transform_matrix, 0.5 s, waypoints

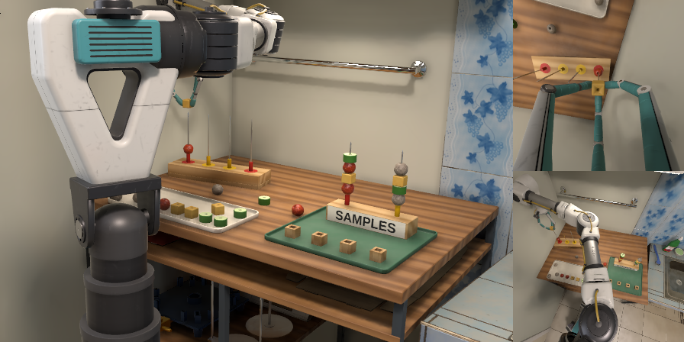R 652 -501 223, 0 0 -100, 100 4 0, 21, tips 0 -19 199, 16 10 199, -12 7 199. Base. Camera -958 381 501, 79 -56 -26, -57 -82 2
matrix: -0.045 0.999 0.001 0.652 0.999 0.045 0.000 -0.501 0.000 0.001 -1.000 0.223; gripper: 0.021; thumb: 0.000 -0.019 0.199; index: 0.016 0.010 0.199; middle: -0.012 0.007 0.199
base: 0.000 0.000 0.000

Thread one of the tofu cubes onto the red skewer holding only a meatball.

matrix: -0.038 0.999 0.001 0.653 0.999 0.038 0.000 -0.501 0.000 0.001 -1.000 0.163; gripper: 0.007; thumb: 0.001 -0.008 0.196; index: 0.003 -0.001 0.194; middle: -0.002 0.001 0.195
